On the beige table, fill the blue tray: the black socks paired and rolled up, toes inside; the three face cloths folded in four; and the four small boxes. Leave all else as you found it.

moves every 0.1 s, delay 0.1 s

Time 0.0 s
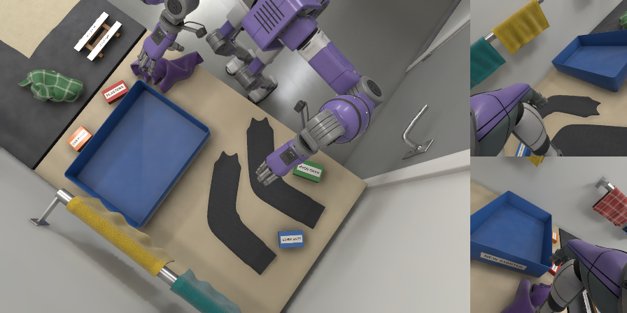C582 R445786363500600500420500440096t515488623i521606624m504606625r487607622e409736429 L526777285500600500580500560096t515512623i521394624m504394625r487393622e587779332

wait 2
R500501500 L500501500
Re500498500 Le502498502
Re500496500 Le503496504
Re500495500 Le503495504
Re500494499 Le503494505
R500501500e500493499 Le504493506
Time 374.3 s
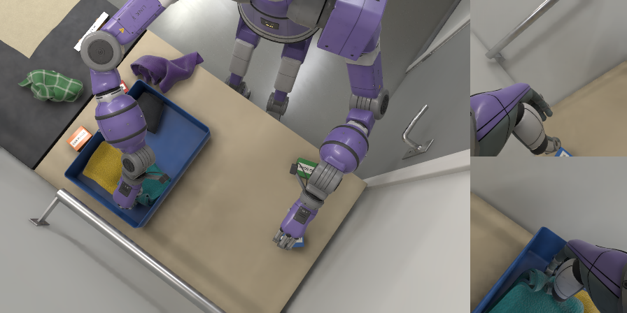C582 R420817263500600500441500419003t510542622i522558625m503561626r488554622e417734348 L531795237480591465546540579039t515480625i521426625m504426625r488425622e594784330

R496501495499500501500
R496500495495500504500t507517493i499487495m501491496r500501500
R496499495491500507500t506503499i499496498m501495498r500504500
R497499497489500508500t505489502i499505500m501503499r500510500
R499498498489500508500t505491502i499502500m500499499r500506499
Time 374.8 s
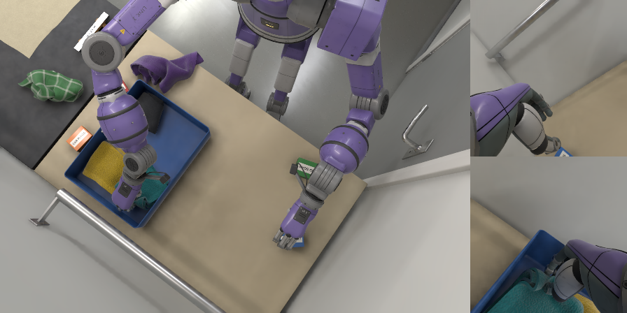C582 R418817260493599491442489420005t511540622i522559625m504562626r488557622e418735348 L531796237480591465546540579039t515480625i521426625m504426625r488425622e594784330

R500498500489500508500t505487502i499507500m500505499r500508500
R501498500489500508500t503488501i500508500m500505500r500506500e499507504
R501498500491500506500i500506500
R500498499494500504500t499497500i500502500
hold
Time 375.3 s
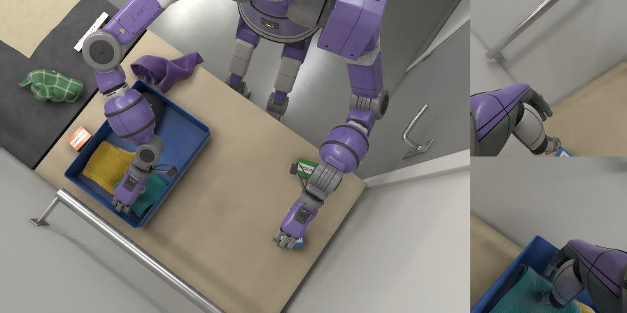C582 R418816259481594473444467424029t517524625i521568625m504567625r488567622e416739351 L531795237480591465546540579039t515480625i521426625m504426625r488425622e594784330

R500500500t499502500
Rt499502500
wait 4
R499501501
hold
hold
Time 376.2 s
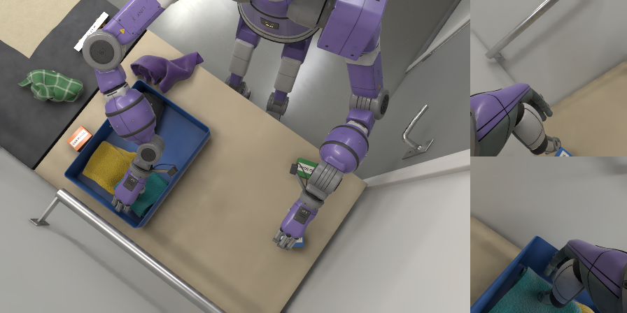C582 R417816259480594472445466424027t515526625i521568625m504567625r488568622e416740351 L531796237480591465546540579039t515480625i521426625m504426625r488425622e594784330

hold
R501490502501500500500
R501478504502500499500t500498500i500502500m500503500r500503500
R501467507503498498500t500493500i500507500m500507500r500507500
R501462510503495498500e484471514
R500459512504492498500
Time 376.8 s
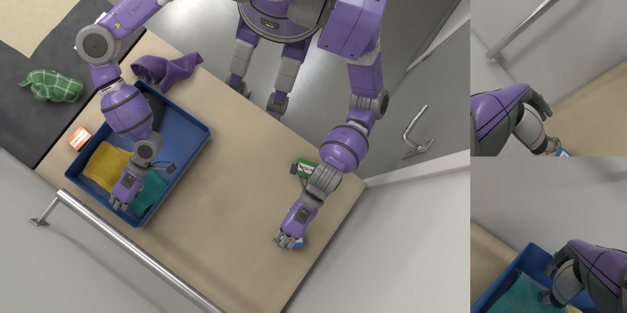C582 R418808261482595475445469423031t515524625i521570625m504570625r488570622e413734354 L531796237480591465546540579039t515480625i521426625m504426625r488425622e594784330

R500459513505489497500i500501500
R500460513505488497500
R499462512504488498500e488472523
R499470510503491498500e492477517
R500480506502494498500
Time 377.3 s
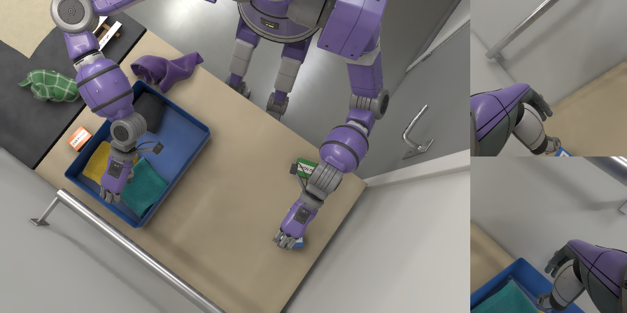C582 R418786268490597479460477411040t515519625i521574625m504574626r488575622e405719366 L531796237480591465546540579039t515480625i521426625m504426625r488425622e594784330

R500491503
hold
R500500500
hold
hold
B494501498
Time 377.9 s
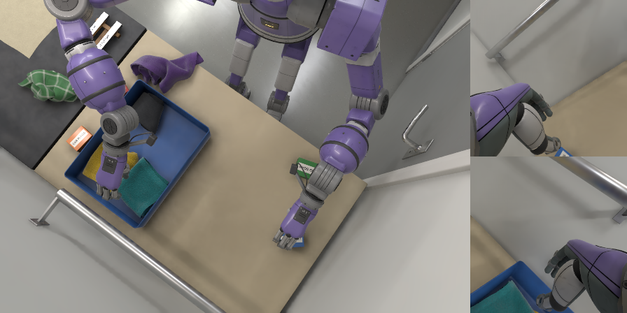C582 R418781270492598480464479409040t515519625i521574625m504574626r488575622e403715369 L531796237480591465546540579039t515480625i521426625m504426625r488425622e594784330

B483502496
B470504493
B459506490
B449507487
B443508485
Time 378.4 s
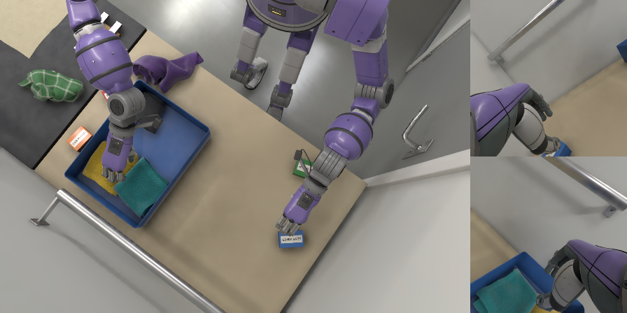C582 R422781285492598480462479410040t515519625i521574625m504574626r488575622e408715381 L534796249479592466548540578039t515480625i521426625m504426625r488425622e598784339

B438509484
B437509484
B436509484
B438508484
B444508486
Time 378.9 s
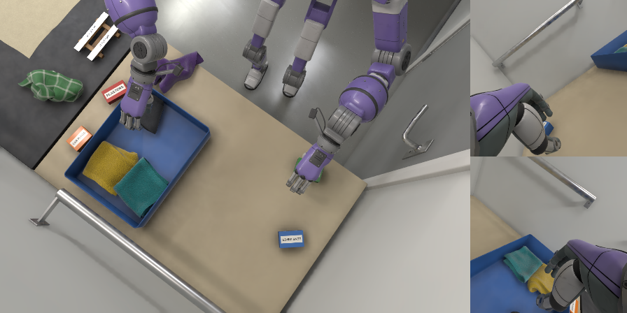C582 R433781321491598481457479412040t515519625i521574625m504574626r488575622e425715417 L543795279477591467553540575039t515480625i521426625m504426625r488425622e612784364

B451507488
B460505490
B469504492
B481503495
hold
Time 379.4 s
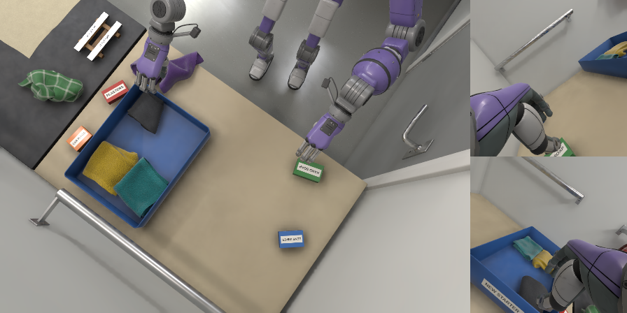C582 R442780345490598481453478414040t515519625i521574625m504574626r488575622e438715444 L549795299476591467556541572039t515480625i521426625m504426625r488425622e623784382

hold
hold
hold
hold
hold
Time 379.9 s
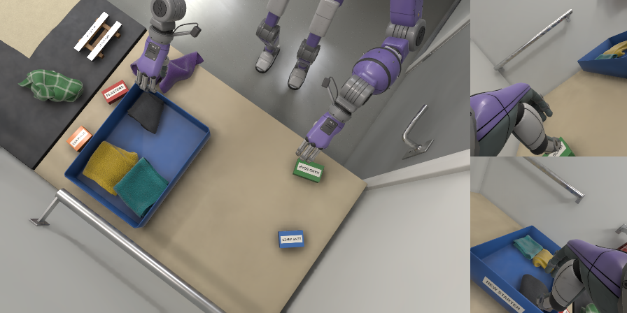C582 R442781345490598481453479414040t515519625i521574625m504574626r488575622e439715445 L549796299476591468556540573039t515480625i521426625m504426625r488425622e624784383

hold
R499501500500499500500 L499501500t500498500m500501500r500501500
R499501501501496501500 L493501505499503501500t500496499r500502500
R499502503502492501500 L487503511498506502500t501492499i500503500m500502500
R499503504502488502500 L481504516497509504500t500499500i500499500m500501500
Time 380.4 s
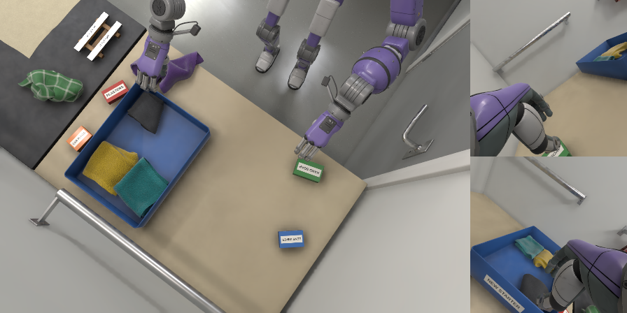C582 R442781346490598482457479412040t515519625i521574625m504574626r488575622e439715446 L547796300474591468558542570036t515478624i521426625m504427625r488427622e624785383

R498504504503485503500 L476505519497511505500t500496500i500502500m500502500
R498504505504483503500 L474506520497511505500t500504500m500501500
R498504505504483503500 L474506520497511504500t500503500
R498504505503484503500 L474506520497512504500
R498504504503483503500e500496502 L474506520496512505500
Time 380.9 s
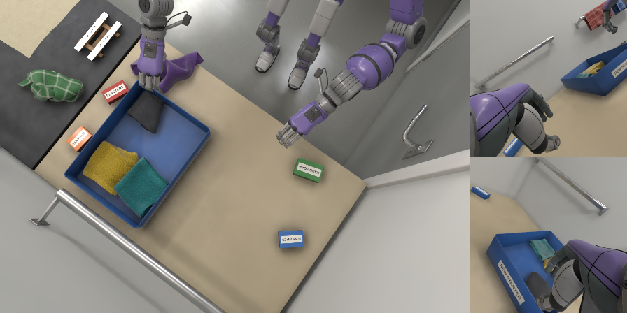C582 R441783348490598485485483403040t515519625i521574625m504574626r488575622e439713448 L534799311461587469567550555034t515478624i521428625m504428625r488427622e624786386

R498504504503483502500e500499501 L475506519497511505500
R497505505504484503500e500501500 L474507520497512505500
R498505505503484503500e499505502 L474506520497512505500
R500506504503483503500e499508500 L475506520498512505500
R500507504502483503500e499510500 L474506520498512505500
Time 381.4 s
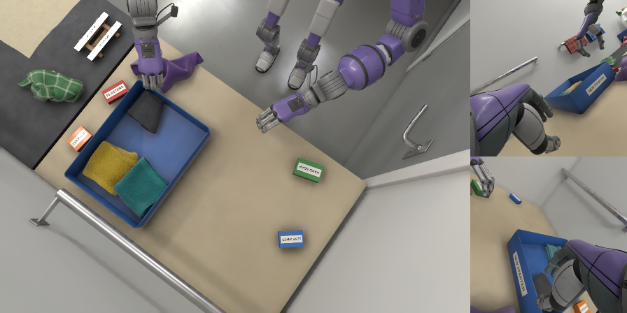C582 R440786351489599487516489402040t515519625i521574625m504574626r488575622e439712449 L519802322447581474572559537035t515478624i521428625m504428625r488427622e624784383

R500507503502483503500e500511500 L475506519498512505500
R501509504501484503500 L476508520499512505500
R502508503500485503500 L479506518499511505500e498482474
R502510503501486503500 L482508516499509504500e493491483
R501508502500487503500 L483507514500509504500e486506500
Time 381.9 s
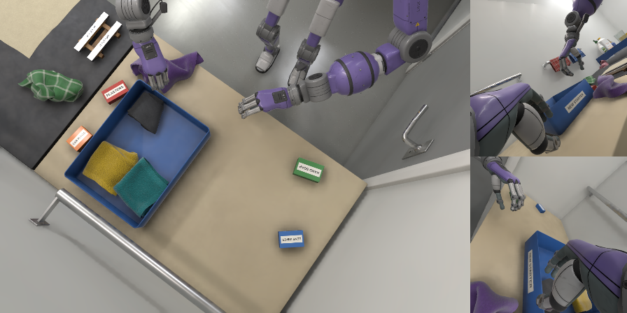C582 R440790353487598486544493411040t515519625i521574625m504574626r488575622e438719449 L506805332435575484572567519035t515478624i521428625m504428625r488427622e623777372

R502507502500488503500 L482505514500509504500e479517514
R502510503500487503500 L479505517499510505500e473522521
R502511502501484504500 L477507519499512505500e469519520
R501512503501483504500 L476509520499513505500e468515515
R502511502500484503500 L475508520499512506500e468510511
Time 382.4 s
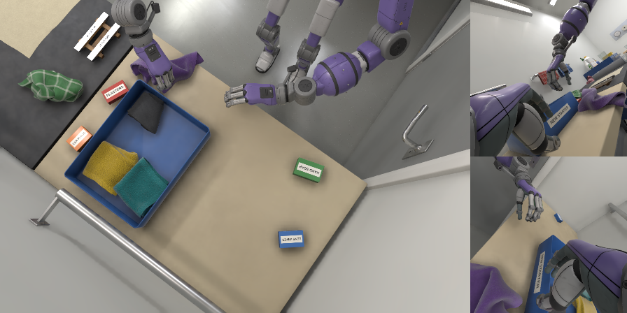C582 R441795354485598483567497425040t515519625i521574625m504574626r488575622e439724447 L495809342428569497569573505035t515478624i521428625m504428625r488427622e611785378

R501509502500487503500 L481506516499509504500e475505507
R501505502500491502500 L486503511499507503500e482502504
R501503501501496501500 L494503505
L498501502
hold
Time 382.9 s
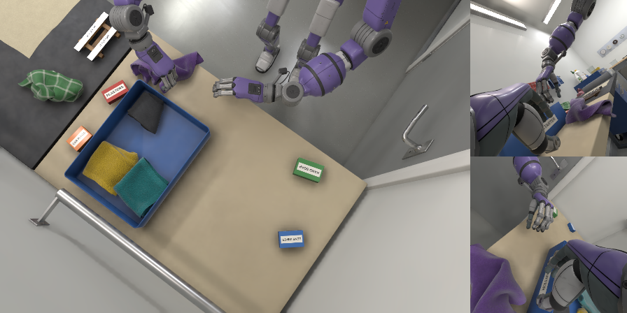C582 R442798355485597481579500438040t515519625i521574625m504574626r488575622e440728445 L487811348424564505564577495035t515478624i521428625m504428625r488427622e599788382

hold
R499504501t500503500i500499500m500498500r500498500 L500501506500500502500t500499500i500501500m500502500r500502500
R498508501t500504500m500499500r500497500 L499502514500499503500t500497500m500501500r500503500
R498511502t501510498i500495499m500497499 L498503521501498505500t501490498i500505499m500503499
R498513503t500503500i500499500m500499500 L497503525500497506500t500499500i501500500m500501500
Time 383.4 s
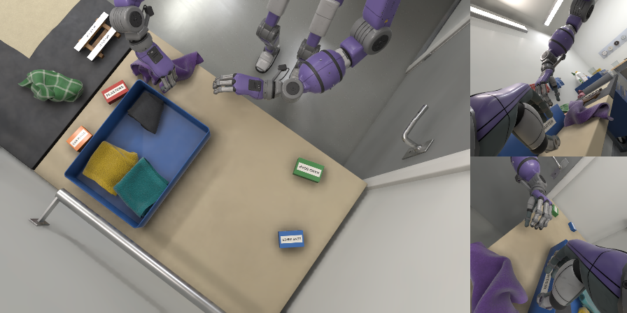C582 R441801355485597481578500438036t515522625i521573625m504573625r488572622e440729444 L487812352422562505562579496032t515476624i521429625m504430625r488430622e600789384

R497515503t500499500i500499500m500499500 L497504527500497507500t500493498i500504499m500503499
R497515502 L498504526500497507500t499504501i500499501m500500501
R497515502 L497505526501497507500t500498500i500501500m500501500
R498515502 L496507526500497507500t500504502i500499501m500499501
R499512501 L494511525500497508500t500503501m500499500
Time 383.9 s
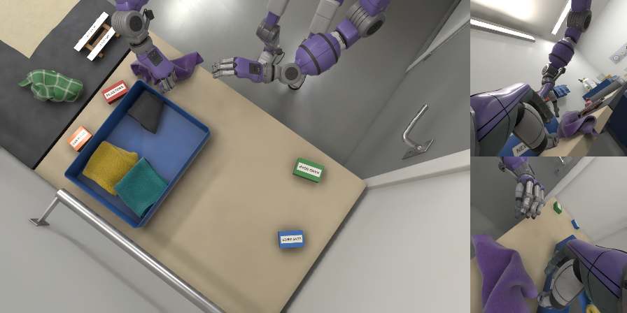C582 R440809356485597481578500438034t515523624i521572625m504572625r488572622e441733444 L485813366414551500551586500026t515473624i521431625m504431625r488430622e598795401

R499510501 L493514523500497509500
R499509501 L491516521500497509500t500501500e481500522
R499511501 L491518520500497509500e482499513
R499513500 L491519515499497506500e482498504
R500515500 L491522510499498504500e482497497
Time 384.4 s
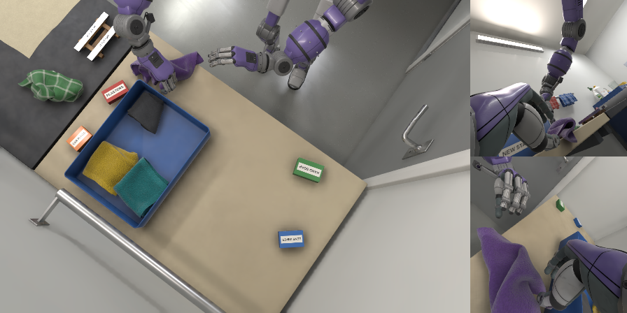C582 R439814357485597481578500438034t515523624i521572625m504572625r488572622e442737443 L480821378407537495537593502030t515476625i521431626m504430625r488430622e589796415

R500513500 L493518505e485497492
R500509500 L496513502e491497492
R500504500 Le496498495
hold
L500501500
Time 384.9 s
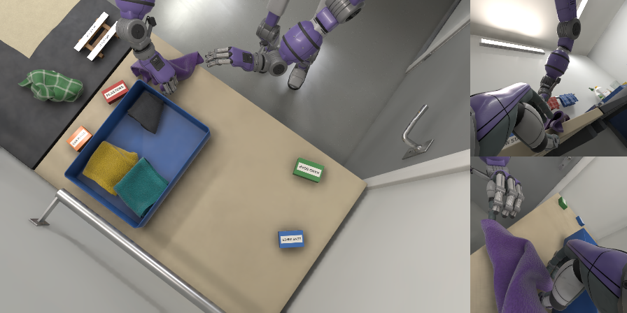C582 R439819357485597481578500438034t515523624i521572625m504572625r488572622e443740442 L478828380406534494534594502030t515476625i521431626m504430625r488430622e583795412

Rt500499500
hold
Rt500502500i500498500m500497500r500497500 Lt500496500i500503500m500503500r500503500
R499500501t500505499m500498500r500495500 L498499502500497501500t500494500i500506500m500505500r500505500
Rt501517496i500492498m500496498 L496498505500495502500t500494500m500505500r500505500e497500508
R500500501t503527491i500486496m500493497r500496500 L495497506500494503500t500495500i500506500m500505500r500505500e496500509
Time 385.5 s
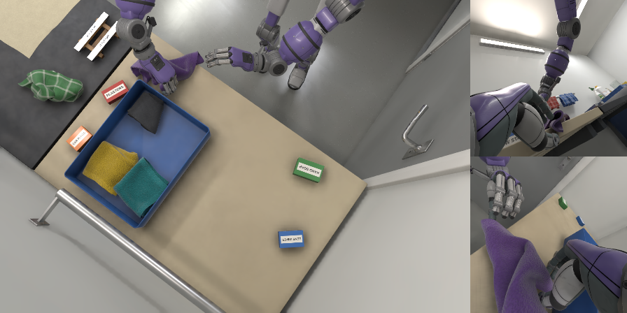C582 R439819357485597481578500438031t515524624i521570625m504570625r488569622e443740442 L478828380406534492534594502024t515473625i521434626m504433625r488433622e582795413

Rt503527490i500484495m500492497 L495497505500494503500t500497499i500503499m500501499r500504500e495500509
Rt502518493i500489497m500493499r500497500 L495497505500493503500t501489497i500507498m500504499e494499509
Ri499491498m500494500r500497500 L495497505499494503500t500498500i500502500m500501500e494498507
Rt501513495i499489498r500496500 L495498502t501493498i500505499m500503500e494499502
R500501500500499500500t501514494i499488497m500494499r500496500 L495500499500499501500t501489496i499507498m500504499e495499497
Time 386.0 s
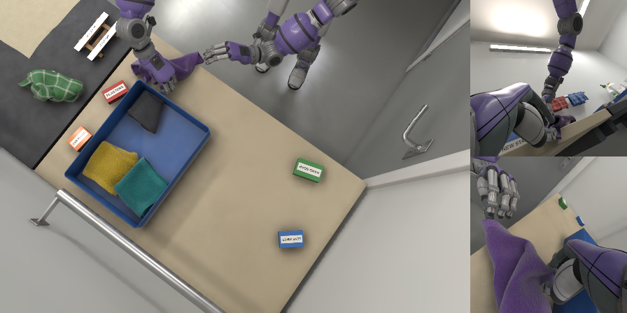C582 R439819357485597481578500438003t517544619i521561623m504562623r488564622e443740442 L475826382406528481528596505008t516463623i521442624m504438625r488438622e580794418

Rt502516493i500487496m501494498r500496500 L494499497t500504501i500497500m500501500e495498493
Rt502517493i500486495m501493498r500496500 L493499497e494498492
L492499497t499509503e493497492
Rt501518492i499485495m500493498r500498500 L491499496i500498501e492497491
Rm500492497r500498500 L492499496e492497491
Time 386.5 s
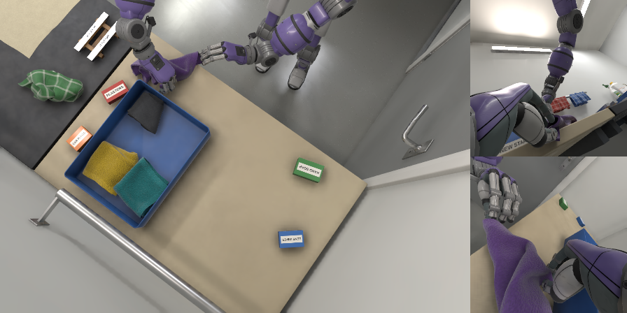C582 R439820357485597481579500439001t517544620i521561624m505560624r488558622e443740442 L471825381406528480527596506012t515466624i521439625m504440625r488439622e576793415

R500500500i499484494 L493500496e493497492
Rt502519491i500483494m500492497r500498500 L494499497e494497493
L496500498e497498495
L498500499
Rt502520490m500491496r500499500
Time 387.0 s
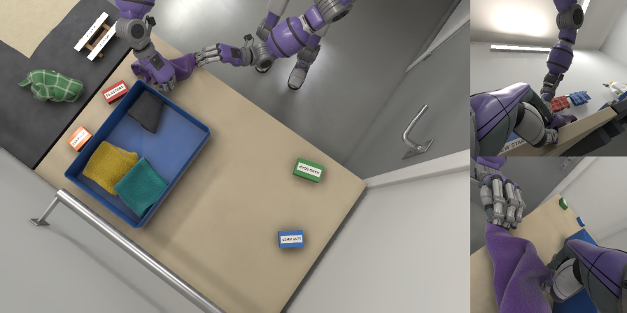C582 R439819357485597481579500439001t517544621i522560625m504559625r488556622e443740442 L468825379406528480527596506013t515467624i521439625m504439625r488439622e573792411

Ri498483493
Rt501521490
Lt500497500i500503500m500502500r500503500
L499500500t500494500i500505500m500504500r500505500
L498499499i500505500m500504500
L498499499t500495500i500506500m500504500r500505500
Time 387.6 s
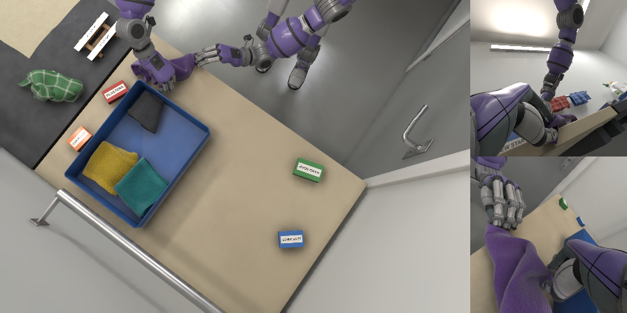C582 R439819357485597481579500439001t516544621i521560625m503559625r488555622e443740442 L467825379406528480527596506009t515465625i521441626m504441625r488441622e573792410

Lt500495500i500506500m500505500r500505500
Lt500495500i500506500r500505500
Lt500493500i500507499m500505500r500505500
Lt500496499i500508498m500506499r500505500
Lm500507499r500505500
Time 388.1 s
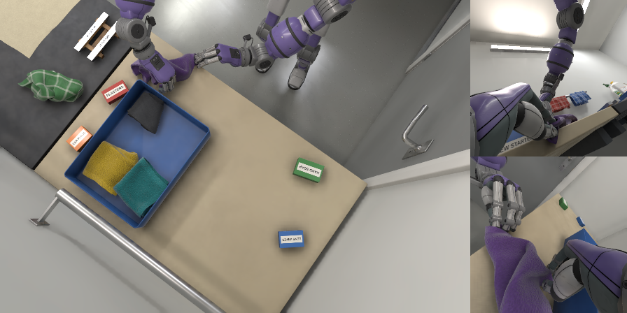C582 R439819357485597481579500439001t516544621i521560625m503559625r488555622e443740442 L467825379406528480527596506001t515462626i521446627m504445626r488448622e572792410

Li499504499m500508499
Lt500485495i499508497m500505497
Lt502473490i498514494m501507495
R500499500 L500500499500500499500t504462483i498520491m501510493
R500495500501501499500 L501495498501500496500t504461482r501504498e515505500
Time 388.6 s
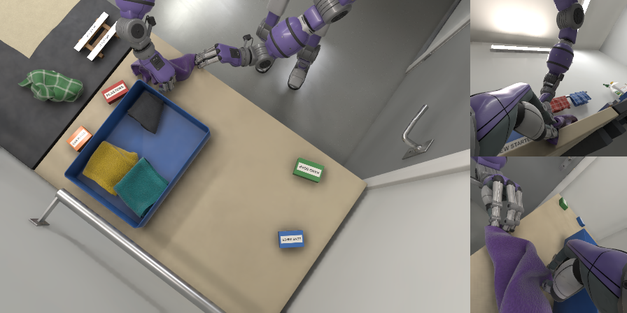C582 R439819357485597481579500439001t516544621i521560625m503559625r488555622e443740442 L467825379406527480527596506000t515463626i521450625m503447627r488453622e572792410

R500490500501503499500 L502489497501500494500e526509502
R500485500502503498500e496487502 L504483497502500492500e531509502
R500484501503503498500 L504480498502500490500e530507501
R500483500502504498500 L504477498502500490500e526504499
R500486501502505497500 L505479497502499491500i498521490e522503497
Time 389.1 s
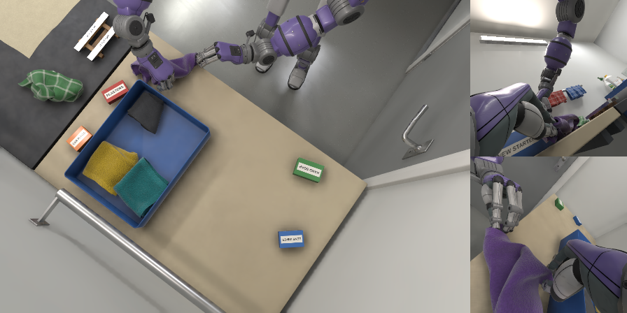C582 R439813357487598484576500435001t516544621i521560625m503559625r488555622e442735442 L468818378410540481539592508000t515461626i520449626m503449625r488457620e585795411

R500483502501506496500 L506480497502499491500e520502491
R500481503501508495500 L506480496502499491500e518500484
R500481503500509495500 L506479495502499491500
R499483503500509495500 L506480495502499491500
R499484503500509495500 L506480495502499491500e513489460
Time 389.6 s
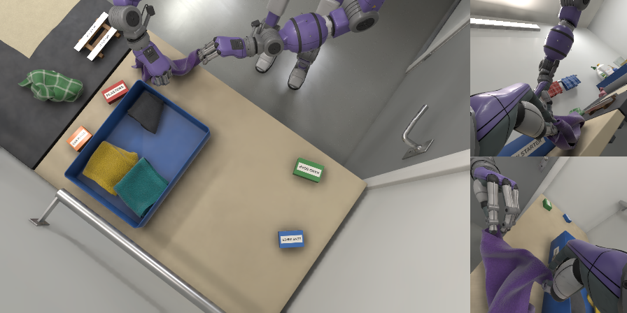C582 R440804359492599488567496426001t516544621i521560625m503559625r488555622e440730447 L472808376419556482554583512000t516460626i522448626m503450625r488457620e596796404

R499485503499509496500 L506482496502498491500e510486457
R500488502499507497500 L505486496502498493500e506486464
R500493502500504497500 L503492498501500496500e503490477
L501496499e501495489
L500500499500500499500
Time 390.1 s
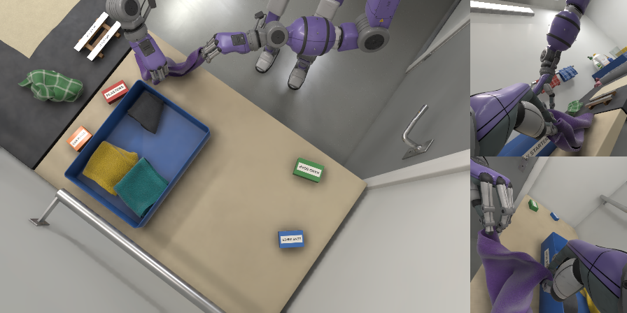C582 R439797360498599488556491418001t516544621i521560625m503559625r488555622e438727452 L475800374427566482565575516000t517459625i522448626m503450625r488457620e600790386

hold
L500500500
hold
hold
R501499500500502500500 L501499498498505503500
R501498499500503500500 L502498497497510507500
